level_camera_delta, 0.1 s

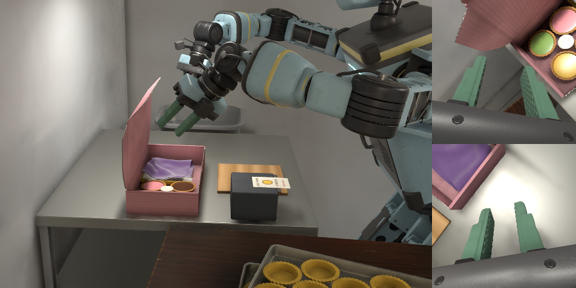R -85 390 1473, -32 88 -34, -76 -3 65, 25. L -89 347 1042, -66 74 14, 70 54 46, 41. Base. Camera 580, 1 35 94, 100 -3 0

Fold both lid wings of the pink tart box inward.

R488497494500501501500 L493504491506498492500 B500500500
